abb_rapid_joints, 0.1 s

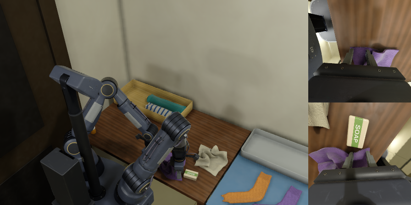R joints 14 20 3 132 -44 31 -91, 318 -264 21, 0 0 -100, -88 -48 0, 38. L joints -40 53 10 107 -34 42 -19, 315 -94 19, 0 0 -100, 99 -11 0, 38. Torso joints 493. Base. Camera -607 -828 1376, 62 47 -63, 57 -82 -5
T_ROB_R: MoveAbsJ [13.7,20.2,3.0,132.2,-43.9,31.1,-90.7], vmax, fine, tool0;
T_ROB_R: g_MoveTo 38.0;
T_ROB_L: MoveAbsJ [-40.2,52.7,10.4,106.6,-34.0,41.8,-19.2], vmax, fine, tool0;
T_ROB_L: g_MoveTo 38.0;
Set_torso [493.0];
Set_base [0.0,0.0,0.0];

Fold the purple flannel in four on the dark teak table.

T_ROB_R: MoveAbsJ [13.5,21.2,2.3,132.3,-45.0,30.1,-89.8], vmax, fine, tool0;
T_ROB_L: MoveAbsJ [-40.2,53.2,10.1,106.6,-34.2,41.3,-19.0], vmax, fine, tool0;
